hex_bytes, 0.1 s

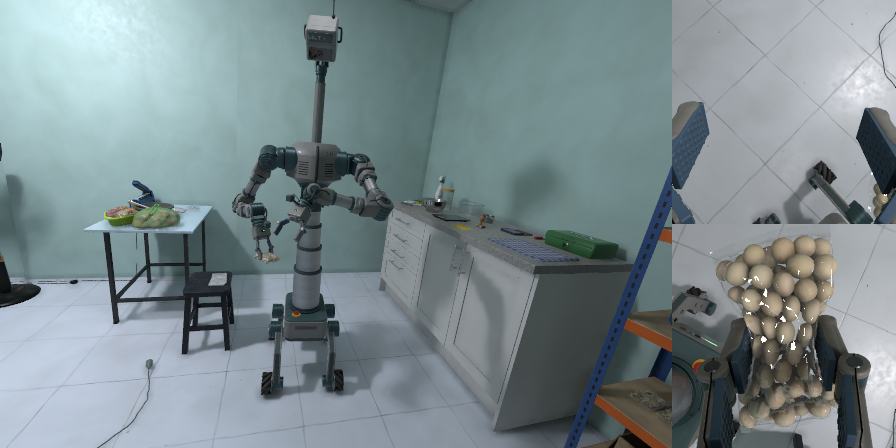R -270 475 1183, 33 84 -42, -79 1 -61, 41. L -162 326 1010, -38 73 -56, -83 0 56, 96. Base. Camera 584, 2 25 97, 100 -9 0

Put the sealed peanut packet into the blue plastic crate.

80080080080080080092E80080080080080080000098D84F8C7
